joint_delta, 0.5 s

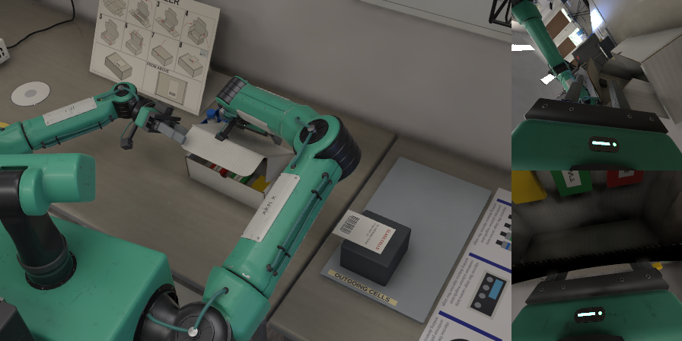R joints 108 13 -119 79 -93 62 76, 745 -48 64, 42 -6 -91, 15 99 1, 100. L joints 67 43 -69 90 -26 62 -40, 587 66 149, -26 -96 -10, 74 -13 -66, 51. Torso joints 480. Base. Camera -341 -573 1177, 62 31 -72, 40 -92 -5

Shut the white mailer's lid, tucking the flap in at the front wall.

R502500498505497499501501 L510583518570481463523474 B500500500
